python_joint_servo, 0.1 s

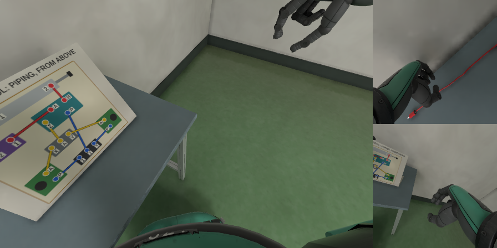R joints 73 101 -52 118 125 -53 -16, 428 -313 1141, 13 30 -95, 82 50 27, 31, tips 15 24 124, 24 69 125, 6 70 125, -10 40 66, -21 39 60. L joints 72 74 -86 54 77 -38 31, 504 695 854, 0 -1 -100, -75 -66 0, 6, tips 17 -32 106, 18 -63 108, 6 -43 74, -10 -40 66, -21 -39 60. Torso joints 271. Base. Head -11 49. Camera 117 -15 1315, 57 -13 -81, -20 -98 2
right.servo_j([1.279, 1.766, -0.910, 2.051, 2.176, -0.927, -0.274])
right.gripper.move(0.031)
right.move_thumb(0.015, 0.024, 0.124)
right.move_index(0.024, 0.069, 0.125)
right.move_middle(0.006, 0.070, 0.125)
right.move_ring(-0.010, 0.040, 0.066)
right.move_little(-0.021, 0.039, 0.060)
left.servo_j([1.259, 1.299, -1.499, 0.939, 1.350, -0.657, 0.542])
left.gripper.move(0.006)
left.move_thumb(0.017, -0.032, 0.106)
left.move_index(0.018, -0.063, 0.108)
left.move_middle(0.006, -0.043, 0.074)
left.move_ring(-0.010, -0.040, 0.066)
left.move_little(-0.021, -0.039, 0.060)
torso.move(0.271)
base.move(0.000, 0.000, 0.000)
head.move(-0.199, 0.852)

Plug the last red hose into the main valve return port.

right.servo_j([1.279, 1.767, -0.910, 2.051, 2.177, -0.927, -0.275])
right.move_middle(0.006, 0.071, 0.125)
right.move_ring(-0.010, 0.040, 0.067)
right.move_little(-0.020, 0.039, 0.060)
left.servo_j([1.187, 1.234, -1.509, 0.859, 1.354, -0.584, 0.562])
left.move_thumb(0.017, -0.031, 0.106)
left.move_middle(0.006, -0.044, 0.075)
left.move_ring(-0.010, -0.041, 0.065)
